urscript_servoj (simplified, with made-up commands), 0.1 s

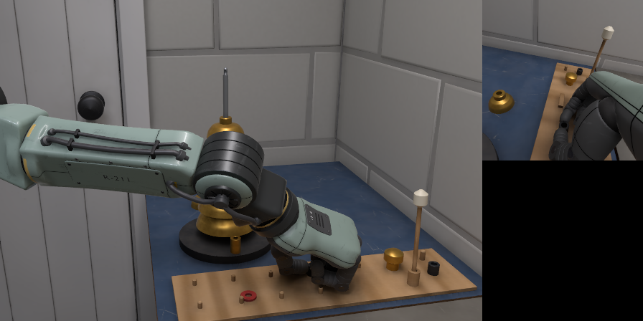R joints 26 20 67 32 -56 -13, 691 -148 7, 11 41 -91, 97 -26 0, 3, tips 23 37 129, 25 66 131, 8 52 86, -13 48 76. Torso joints 771. Base. Camera 410 -749 400, 26 91 -32, 96 -27 0
servoj([0.4551, 0.3547, 1.1776, 0.5637, -0.9852, -0.2303])
rq_move(247)
set_thumb([0.023, 0.037, 0.129])
set_index([0.025, 0.066, 0.131])
set_middle([0.008, 0.052, 0.086])
set_ring([-0.013, 0.048, 0.076])
set_torso([0.771])
set_base([0.000, 0.000, 0.0000])

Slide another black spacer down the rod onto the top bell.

servoj([0.4552, 0.3516, 1.2071, 0.5548, -1.0067, -0.2136])
rq_move(255)
set_thumb([0.024, 0.045, 0.125])
set_index([0.027, 0.057, 0.125])
set_middle([0.008, 0.052, 0.082])
set_ring([-0.013, 0.048, 0.074])
set_base([0.000, 0.000, 0.0001])
